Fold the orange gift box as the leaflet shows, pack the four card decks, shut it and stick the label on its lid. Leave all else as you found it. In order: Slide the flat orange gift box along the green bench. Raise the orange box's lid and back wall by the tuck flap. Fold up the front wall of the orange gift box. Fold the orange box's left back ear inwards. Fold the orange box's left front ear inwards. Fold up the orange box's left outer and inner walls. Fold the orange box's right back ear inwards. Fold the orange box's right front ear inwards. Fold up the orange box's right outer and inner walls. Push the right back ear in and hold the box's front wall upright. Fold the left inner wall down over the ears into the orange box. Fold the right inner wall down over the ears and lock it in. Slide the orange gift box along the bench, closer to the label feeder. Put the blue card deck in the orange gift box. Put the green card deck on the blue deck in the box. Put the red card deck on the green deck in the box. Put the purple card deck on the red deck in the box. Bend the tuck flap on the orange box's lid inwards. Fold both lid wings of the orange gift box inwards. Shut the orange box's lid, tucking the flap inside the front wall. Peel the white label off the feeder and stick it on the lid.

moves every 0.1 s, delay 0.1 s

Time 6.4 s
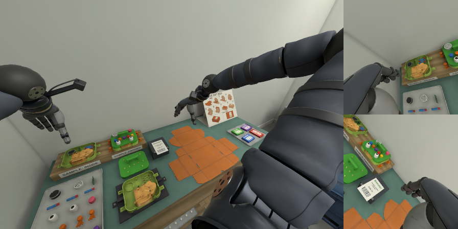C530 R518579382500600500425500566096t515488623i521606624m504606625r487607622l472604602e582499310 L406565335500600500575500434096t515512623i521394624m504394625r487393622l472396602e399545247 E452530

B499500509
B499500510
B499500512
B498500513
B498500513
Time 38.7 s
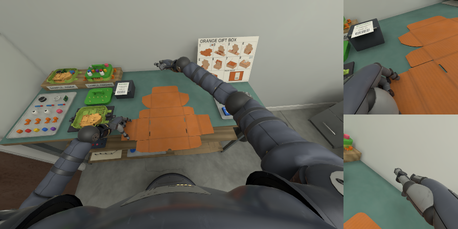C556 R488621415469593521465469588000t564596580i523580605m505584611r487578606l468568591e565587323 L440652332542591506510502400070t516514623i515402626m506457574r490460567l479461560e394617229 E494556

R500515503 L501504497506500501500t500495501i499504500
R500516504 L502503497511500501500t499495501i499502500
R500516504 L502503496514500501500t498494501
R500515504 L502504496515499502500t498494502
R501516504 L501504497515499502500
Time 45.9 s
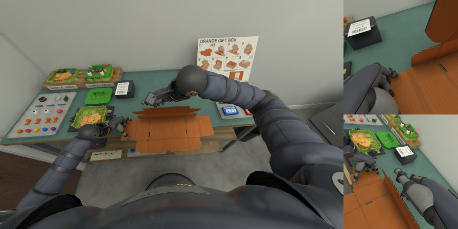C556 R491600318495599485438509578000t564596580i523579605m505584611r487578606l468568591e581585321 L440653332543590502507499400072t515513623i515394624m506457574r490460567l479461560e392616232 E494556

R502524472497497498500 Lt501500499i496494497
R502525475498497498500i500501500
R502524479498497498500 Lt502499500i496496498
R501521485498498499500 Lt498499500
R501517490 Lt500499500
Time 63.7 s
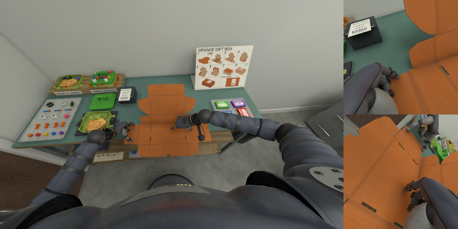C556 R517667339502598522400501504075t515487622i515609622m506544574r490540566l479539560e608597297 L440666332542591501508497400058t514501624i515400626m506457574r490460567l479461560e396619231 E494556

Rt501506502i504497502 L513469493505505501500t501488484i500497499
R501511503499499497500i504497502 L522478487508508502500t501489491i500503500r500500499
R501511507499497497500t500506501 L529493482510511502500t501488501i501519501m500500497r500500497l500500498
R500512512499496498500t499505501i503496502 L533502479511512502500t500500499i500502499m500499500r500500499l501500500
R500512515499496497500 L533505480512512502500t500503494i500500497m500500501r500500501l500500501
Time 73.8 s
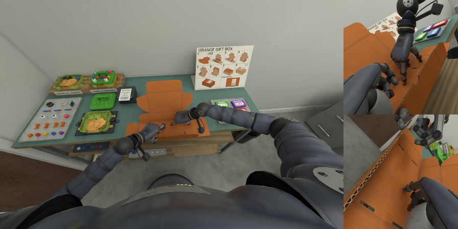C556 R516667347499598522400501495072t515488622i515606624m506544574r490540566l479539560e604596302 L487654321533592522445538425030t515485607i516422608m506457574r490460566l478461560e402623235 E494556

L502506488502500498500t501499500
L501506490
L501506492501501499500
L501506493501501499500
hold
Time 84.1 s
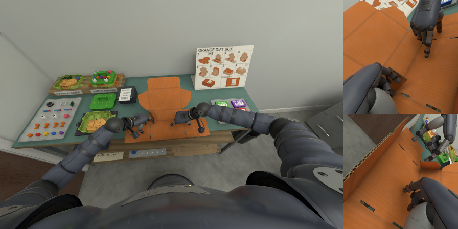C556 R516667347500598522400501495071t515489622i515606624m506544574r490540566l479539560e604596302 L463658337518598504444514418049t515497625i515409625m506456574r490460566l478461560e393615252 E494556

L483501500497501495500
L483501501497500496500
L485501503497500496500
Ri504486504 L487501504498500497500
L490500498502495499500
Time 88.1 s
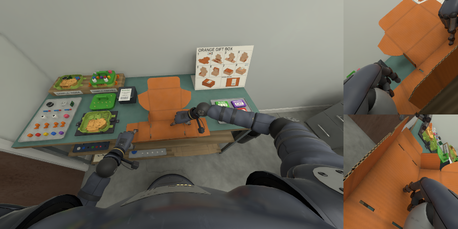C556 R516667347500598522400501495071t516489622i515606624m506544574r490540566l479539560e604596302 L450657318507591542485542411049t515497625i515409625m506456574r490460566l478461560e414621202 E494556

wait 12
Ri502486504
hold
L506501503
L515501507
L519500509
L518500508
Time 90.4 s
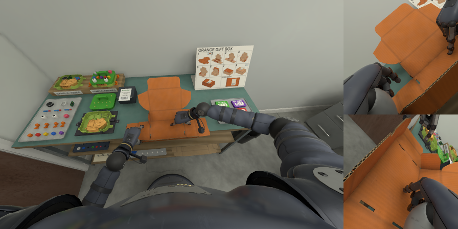C556 R516667347500598522400501495071t515489622i515605624m506544574r490540566l479539560e604596302 L458655326508589546486546413051t515498624i515409625m506456574r490460566l478461560e422627208 E494556

L504494520508500499500
L509494519507500499500
L514494518506500499500t499497500
L518495516505500499500
L522498514t500496500
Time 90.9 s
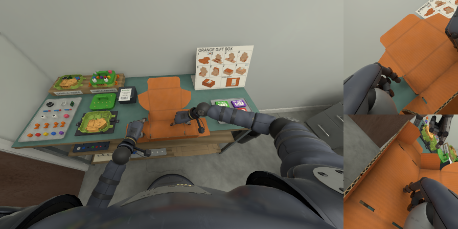C556 R516667347500598522400501495071t516489622i515605624m506544574r490540566l479539560e605596302 L464651335509582556487557419051t514499624i515409625m506456574r490460566l478461560e430631214 E494556

L525500511497500500500e517507515
L528503507491500501500e510506521
L527505502487500502500t502497500e505505523
L525507497486500503500e502504523
L520507493486500503500t502499500e499503520
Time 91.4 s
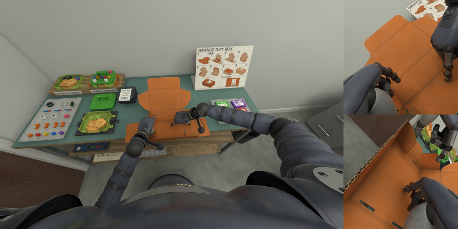C556 R516667347500598522400501495071t516489622i515605624m506544574r490540566l479539560e604596302 L478653337507590542485543411047t514495624i515409625m506456574r490460566l478461560e435634225 E494556

L515506490488500502500e495502516
L511505491491500501500t502501501e494501512
L507505493493500501500e495500508
L504503496t501502500e497500505
L501502499498500500500e498500502
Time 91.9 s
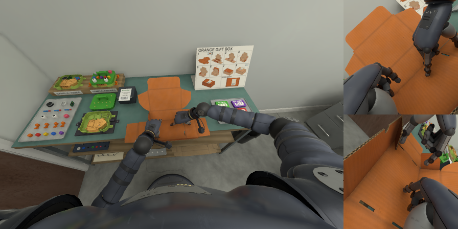C556 R516667347500598522400501495071t516489622i515605624m506544574r490540566l479539560e604596302 L483656332504596528484529405047t516495625i515409625m506456574r490460566l478461560e433634230 E494556

Lt501503500
hold
Lt500503500
hold
hold
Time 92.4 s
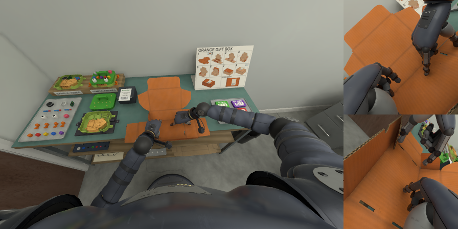C556 R516667347500598522400501495071t516489622i515605624m506544574r490540566l479539560e604596302 L483656332505596527484528405049t516497625i515409625m506456574r490460566l478461560e433634231 E494556

L501501501
Lt499502499
hold
hold
hold
hold
Lt500501500
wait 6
Lt500500501
hold
hold
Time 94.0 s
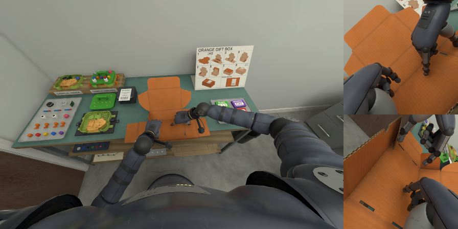C556 R516667347500598522400501495071t516489622i515605624m506544574r490540566l479539560e604596302 L483656331505596527484528405050t515498624i515409625m506456574r490460566l478461560e433634231 E494556

hold
L498499503501500500500t500500499
L496497507504500499500
L492496511507500499500
L488496513510500499500t501501500
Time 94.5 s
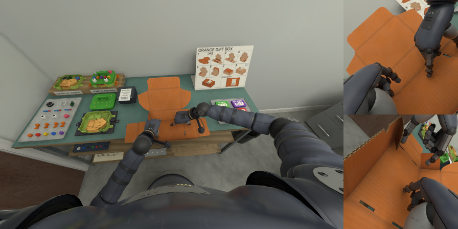C556 R516667347500598522400501495071t516489622i515605624m506544574r490540566l479539560e604596302 L481654334505594533485533407049t515497624i515409625m506456574r490460566l478461560e431634230 E494556

L485496512511500498500t501501500
L483496508512500498500
L481496505512500498500
L481497501512500498500i500501500
L482498499509500498500
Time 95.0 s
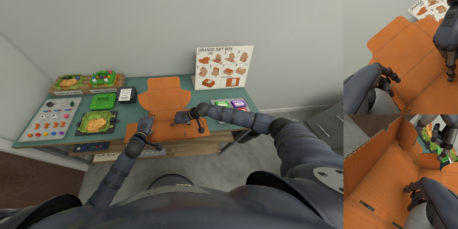C556 R516667347500598522400501495071t516489622i515605624m506544574r490540566l479539560e604596302 L472651338509584553486554417050t515498624i515409625m506456574r490460566l478461560e425632222 E494556

L484500498504500499500t500499500
L485501498
L486502497
L486502495
L485502494
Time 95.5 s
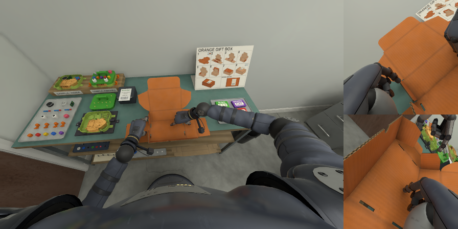C556 R516667347500598522400501495071t516489622i515605624m506544574r490540566l479539560e604596302 L463651335510582556486557419049t515497624i515410625m506456574r490460566l478461560e419629217 E494556

L481502492
L476503491
L475503490500500500500
L477503491
L484502494
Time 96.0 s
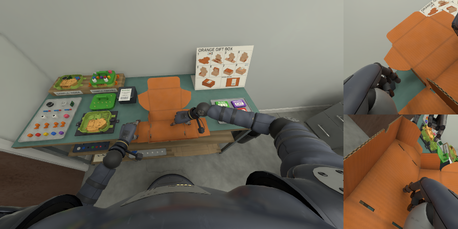C556 R516667347500598522400501495071t516489622i515605624m506544574r490540566l479539560e604596302 L451652330510582557486557419049t515497624i515410625m506456574r490460566l478461560e410623210 E494556

hold
L499501501
hold
hold
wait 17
L486506500498502500500t500499499i500503496
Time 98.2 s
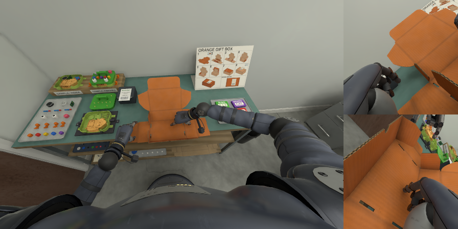C556 R516667347500598522400501495071t516489622i515605624m506544574r490540566l479539560e604596302 L449653329510582557486557419049t515497624i515410625m506456574r490460566l478461560e409622209 E494556

L470512499497504501500t500493494i501512483
L461516498496506501500t501488485i501511483
L459518497495507501500t501490487i501504493
L465520498496505501500t499494497i500503501m500500499r500500499l501500499
L476522499497503501500t499499495i500500498m500500501r499500500l501500500
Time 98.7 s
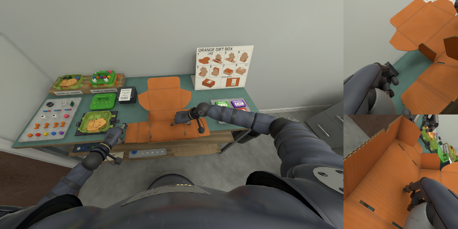C556 R516667347500598522400501495071t516489622i515605624m506544574r490540566l479539560e605596302 L430661327514586550477552417030t516484611i516422612m506456574r490460566l479461559e390609213 E494556

L489525500498502501500t499497498i500504498m500500499r500500499
L499525501499501500500t500490495i501509496m500500497r500500497l500500498
L508519502t501485496i502515495
L515511503t501504498i500496499m500500502r500500501l500500501
L519505503m500500503l500500502
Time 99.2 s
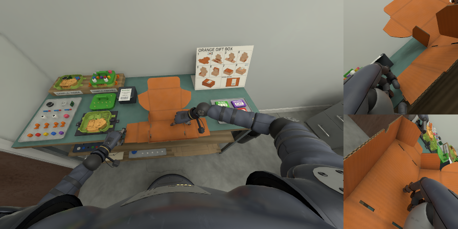C556 R516667347500598522400501495071t516489622i515605624m506544574r490540566l479539560e605596302 L429671327514586548476550417012t516473607i518434606m506456571r490460563l479461557e391611215 E494556

L519500503t500511500
L512492502
L505484501t500501500
L501478501
L503472502
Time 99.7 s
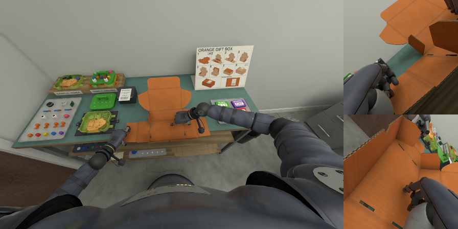C556 R516667347500598522400501495071t516489622i515605624m506544574r490540566l479539560e604596302 L436666327514587548476550417030t516484607i516423608m506456574r490460566l478461559e393612215 E494556

L508467502e485487504
L513463502
L520462503
L526463504
L531467505
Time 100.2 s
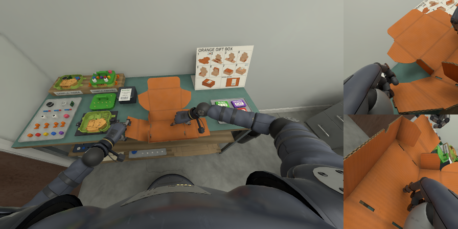C556 R516667347500598522400501495071t516489622i515605624m506544574r490540566l479539560e605596302 L443648328514587548476550417030t516484607i516422608m506456574r490460566l478461559e388608217 E494556

L536471505
L538477505
L538484505t500499500
L537490505
L535495505
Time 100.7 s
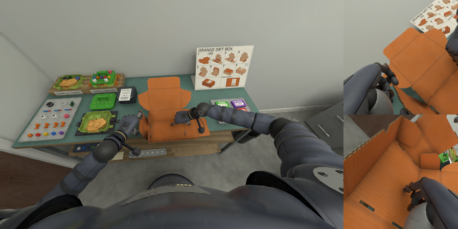C556 R516667347500598522400501495071t516489622i515605624m506544574r490540566l479539560e604596302 L464634330514587548476550417029t515484607i516422608m506456574r490460566l478461559e399620228 E494556

L531499504t500500499e525517513
L528502504
L525507504
L523512503
L520513503t501501500
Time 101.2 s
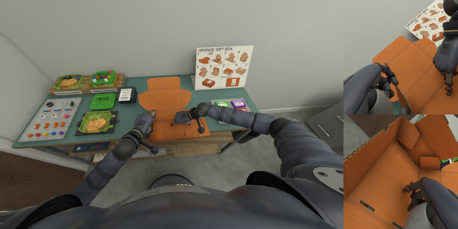C556 R516667347500598522400501495071t516489622i515605624m506544574r490540566l479539560e604596302 L479636332514587548476550417029t515483606i516422608m506456574r490460566l478461559e412628233 E494556

L516514503
L511513502
L507510502
L504507502
Lt502502500
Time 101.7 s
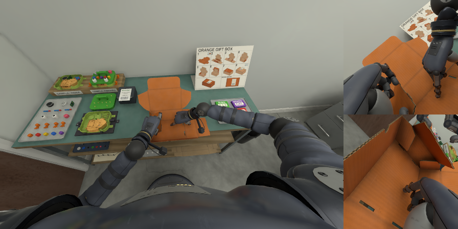C556 R516667347500598522400501495071t516489622i515605624m506544574r490540566l479539560e604596302 L485641332514587548476550417029t515483607i516422608m506456574r490460566l478461559e418631232 E494556

hold
hold
hold
Lt501503501
hold
Lt500502500
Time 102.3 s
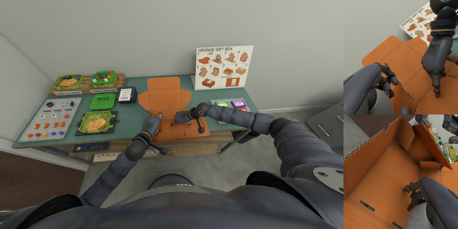C556 R516667347500598522400501495071t516489622i515605624m506544574r490540566l479539560e604596302 L485641332514587548476550417030t517484607i516422608m506456574r490460566l478461559e418631232 E494556

Lt500502500
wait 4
Lt500501500
hold
hold
Lt499501499
hold
hold
L499500502
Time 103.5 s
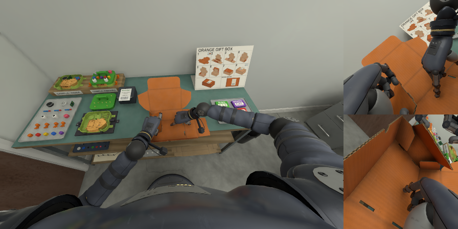C556 R516667347500598522400501495071t516489622i515605624m506544574r490540566l479539560e604596302 L485641332514587548476550417030t515484607i516422608m506456574r490460566l478461559e418631232 E494556

L497496501
L493492501
L489490501
L485488501
L482489500t501500499
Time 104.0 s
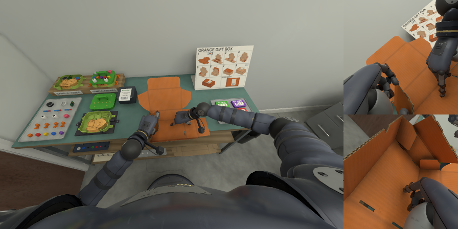C556 R516667347500598522400501495071t516489622i515605624m506544574r490540566l479539560e604596302 L481637332514587548476550417030t515484607i516422608m506456574r490460566l478461559e415629232 E494556

L480491499
L478494499
L476498500
L472502500t501501500
L470504499e470479489
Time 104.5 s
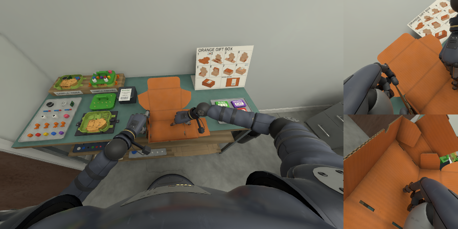C556 R516667347500598522400501495071t516489622i515605624m506544574r490540566l479539560e604596302 L467634330514587548476550417029t516484607i516422608m506456574r490460566l478461559e400621229 E494556

L471507498
L474509499t499500500
L478510500
L481510500
L482508500
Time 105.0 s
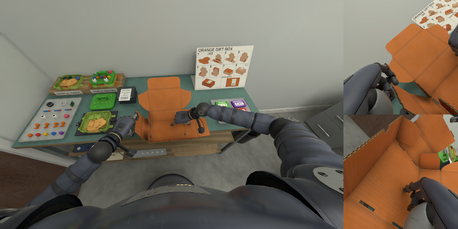C556 R516667347500598522400501495071t516489622i515605624m506544574r490540566l479539560e604596302 L454638329514586548476550417030t516484607i516422608m506456574r490460566l478461559e391613224 E494556

L480506500
L475504499
Ri503486504 L473501499
L483500500
hold
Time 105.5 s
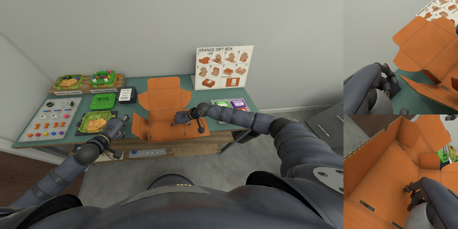C556 R516667347500598522400501495071t516489622i515605624m506544574r490540566l479539560e605596302 L441640328514587548476550417030t515484607i516422608m506456574r490460566l478461559e383603219 E494556

hold
hold
hold
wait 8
Ri503487503
hold
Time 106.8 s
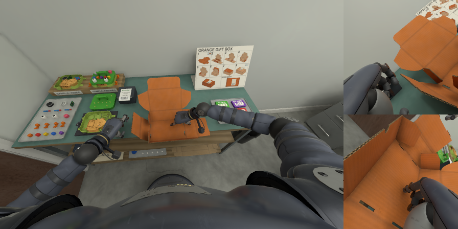C556 R516667347500598522400501495071t516489622i515605624m506544574r490540566l479539560e604596302 L441640328514587548476550417030t515484607i516422608m506456574r490460566l478461559e383603219 E494556

hold
Ri503486504
hold
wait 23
Rt501510504i501484504 L500495502499507503500t500503503i499497503
Rt500514503i500487502 L501490504498514507500t500508510i499493511
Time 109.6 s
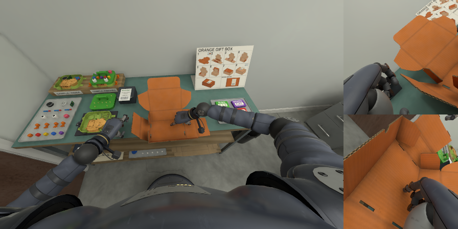C556 R516667347500598522400501495071t515489622i515606624m506544574r490540566l479539560e604596302 L441639328514587548474550417030t515484607i516422608m506456574r490460566l478461559e380600221 E494556

Rt500513502i500489502 L501488505497516508500t499507511
R506510500t500510501 L501488504497516507500i500496506
R509500501t501511502i502487503 L501488504497517507500i500498502
R512487501499501498500t501509501 L501489504497516508500t500501501
R517472503499504500500t501506501i502489502 L502489504497516508500
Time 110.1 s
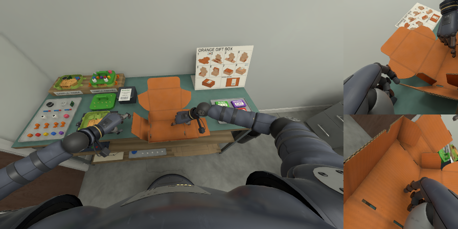C556 R518666346502598521400503495057t514499624i514598625m506544574r490540566l479539560e607594301 L441633329514591539443540428041t515492619i515414619m506456574r490460566l478461559e367578237 E494556

R520464502498507501500t500506501i500494501e521478495 L504488502497516507500
R523472501496510503500t501518500i501482501m500500497r500500498l500500498 L507488502497516507500
R525484502494513504500t500502500i500497500m501500500r501500500l500500499 L511491503497516507500
R525493503493515505500t501509499i501490499m500500498r500500498l500500498 L516495504497516507500
R524497503493515505500t500491499i500509499m500500502r500500501l500500501 L521498505497517507500
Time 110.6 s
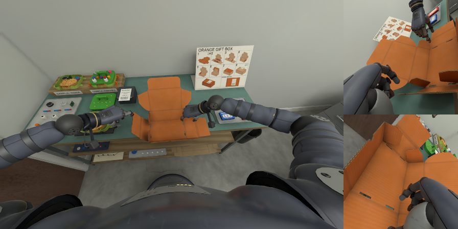C556 R529653347501599515401499511036t515512625i516582627m506544573r490540565l479539559e616586297 L444628330512594531421528445043t515493619i515414620m506456574r490460566l478461559e366572246 E494556

R524497502493515505500 L530501505498517507500
R524497502493515505500 L537504505498516507500
R523498502494515505500r500500501 L541507506498516508500e522519545
R522499503494515505500 L543509507497516508500e527516548
R520499505493515505500 L545510507497516507500
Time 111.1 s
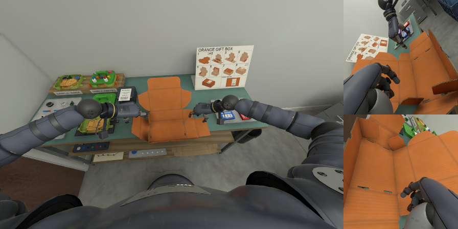C556 R543651348493600502410493542049t515504624i516590626m506544575r490540566l478539559e625581287 L464629333506597522404511475043t515493619i515414620m506456574r490460566l478461559e377582271 E494556

R517500507493515505500 L544513506498515507500
R513502508494515505500 L538524506498513507500
R511503509494515505500 L531535505498511505500
R507504511494515505500 L518544503499507503500
R504505513494515504500 L506548503
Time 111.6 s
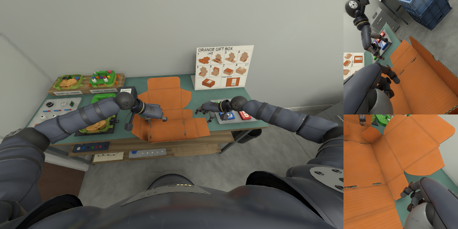C556 R550652352482598493427491567049t515503624i516591626m506544575r490540566l478539560e627581284 L484643336499599517400499500043t515493619i515414620m506456574r490460566l478461559e395592288 E494556

R500506514494514504500 L500544502
R499507516494515505500 L499537501
R500507516493515505500 L499528501
R500507514494514504500 L500520501
R500504509497509502500 L500515500
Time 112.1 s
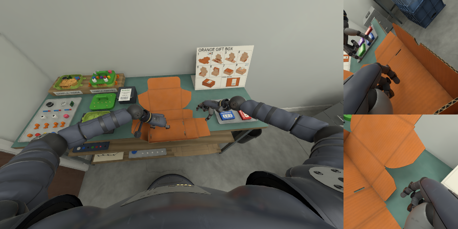C556 R550655360470595487449496586049t515503624i516591626m506544575r490540566l478539560e624584287 L484664337499599517400499500043t515493619i515414620m506456574r490460566l478461559e399600285 E494556

L500512499
R500499500500500500500 L500509499
L500508500
L499508500
hold
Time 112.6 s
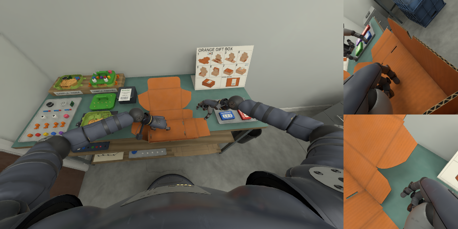C556 R550656362468594487454497589049t515503624i516591626m506544575r490540566l478539560e623585288 L485668338500598518400499500043t515493619i515415619m506456574r490460566l478461559e400601286 E494556

Li500498501
hold
R499502501e500498502 Li501497502
R494508501e496502505 Lt501500500
R488514501
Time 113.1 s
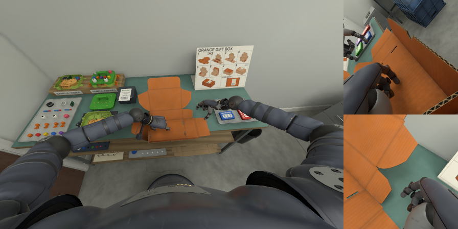C556 R550656362468594487454496589049t515503624i516591626m506544575r490540566l478539560e622585289 L485667338500598518400500500042t515493619i515415619m506456574r490460566l478461559e400601285 E494556

R482518500
R479516500 Li500496501
R479510499
R483504498
R491498494501499500500
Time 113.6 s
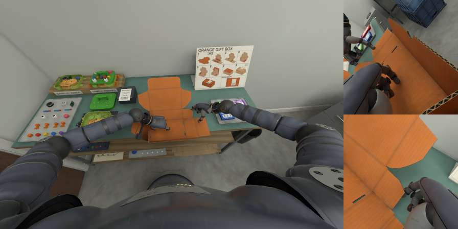C556 R540663361468594487454497589049t515503624i515591626m506544575r490540566l478539560e617591292 L485668337500598518400500500042t515493619i515415619m506456574r490460566l478461559e400601285 E494556

R499494490502497500500 Li500495502
R503492485504494500500
R504492481506491500500
R501494480506489501500i499500500
R498495481506488501500 Li500494501
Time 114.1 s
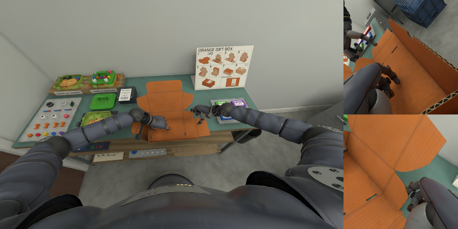C556 R539660353470595491444490583049t515503624i515591625m506544575r490540566l478539560e623587287 L485667338501598518400501501042t515493619i515415620m506456574r490460566l478461559e400601285 E494556

R493497483506487499500i500499500
R488498485504488496500 Li500493500
R481499488504492495500
R476500490505497495500
R474501494506500494500i501501500 Lt500500501i500493501
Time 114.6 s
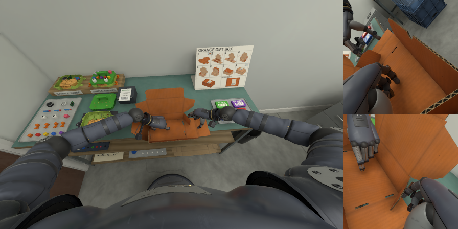C556 R533658344476597495429486569048t515503624i514589625m506544575r490540566l478539560e622589286 L485668337501598518400500500042t515493618i515414620m506456574r490460566l478461559e400601285 E494556

R473500500506501494500e485519506
R475500506505501495500 Li500493501
R478501510505501495500i501502500
R482502513505501495500 Lt499501500
R487502514504501496500
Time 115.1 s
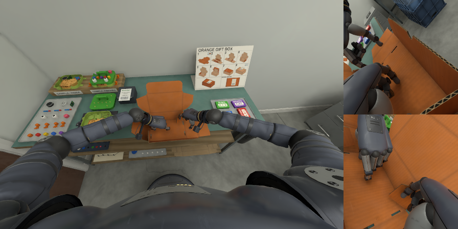C556 R520658346486599506429486569049t515503624i515590626m506544575r490540566l478539560e613598291 L485667338500598518400500500042t515492619i515414620m506456574r490460566l478461559e400601285 E494556

R492503512 Lt499502500i500493501
R495503510501500499500i501502499
R498503506501500499500
Ri500503499
Ri499503500 Li500492500
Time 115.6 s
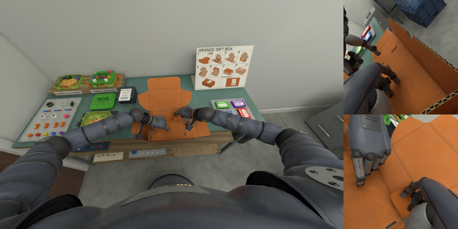C556 R517659351490599510429486569049t515503624i516590625m506544575r490540566l478539560e609601293 L485667337500598518400500500042t515493619i515414620m506456574r490460566l478461559e400601285 E494556

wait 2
Lt500502500i500492501
hold
Ri499500500
Lt500502500
Li500491501
